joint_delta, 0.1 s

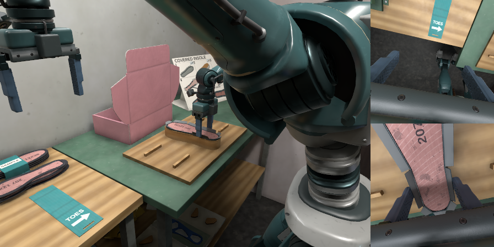R joints 72 49 -92 110 -106 80 -115, 407 -197 73, 0 0 -100, -3 -100 0, 69. L joints -31 131 33 96 124 -81 26, 449 337 339, 0 0 -100, 0 -100 0, 110. Torso joints 453. Base. Camera -17 563 483, 51 -76 -40, -83 -56 1

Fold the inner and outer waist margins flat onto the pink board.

R502501501502502502500494 B500500500
